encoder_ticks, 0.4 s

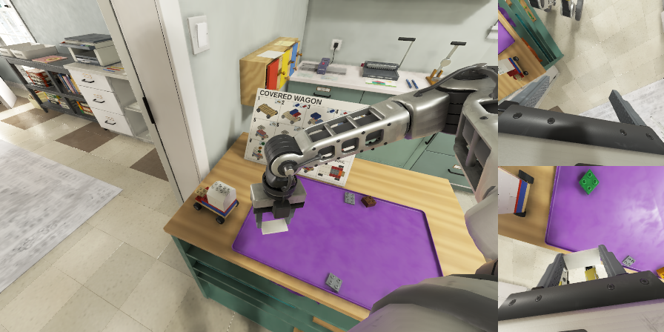R joints 93 54 -114 125 -101 71 88, 338 -199 130, 0 0 -100, -26 -97 0, 63. L joints 132 63 -102 109 -63 109 -132, 359 291 422, 0 0 -100, 0 100 0, 110. Torso joints 458. Base. Head -24 42. Camera 116 -34 558, 68 -30 -67, -41 -91 0
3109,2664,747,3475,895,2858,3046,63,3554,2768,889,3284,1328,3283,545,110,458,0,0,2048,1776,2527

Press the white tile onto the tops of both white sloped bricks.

3113,2533,802,3286,990,2878,3170,53,3551,2771,887,3289,1325,3278,546,110,461,0,0,2048,1776,2527
